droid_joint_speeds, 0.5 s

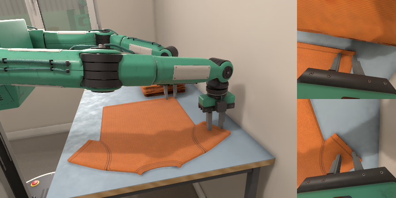R joints 86 23 -102 39 -82 78 -70, 804 -312 20, 0 0 -100, 100 -7 0, 32. L joints 84 4 -99 49 91 -80 -49, 747 20 17, 0 0 -100, 100 -6 0, 32. Torso joints 536. Base. Camera 461 -898 428, 17 90 -40, 97 -22 -9

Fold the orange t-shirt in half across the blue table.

[-0.02, -0.02, 0.00, -0.04, 0.00, -0.01, -0.02, 0.71, -0.02, -0.02, 0.00, -0.04, -0.01, 0.01, -0.02, 0.71, 0.000, 0.000, 0.000, 0.000]
